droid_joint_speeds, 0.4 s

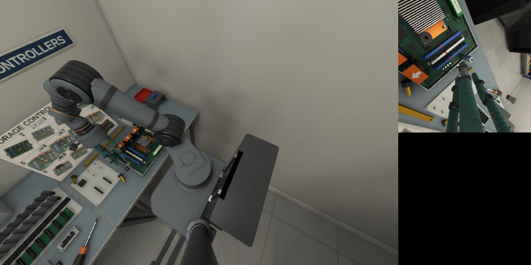R joints 26 -46 40 98 -3 76 68, 447 115 95, -42 14 -90, -90 -22 38, 39. Torso joints 790. Base. Camera -27 110 751, 25 -44 -86, -87 -49 0

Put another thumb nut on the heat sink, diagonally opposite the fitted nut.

[-0.26, 0.23, 0.55, -0.57, 0.03, 0.57, -1.35, 0.70, 0.000, 0.000, 0.000, 0.000]
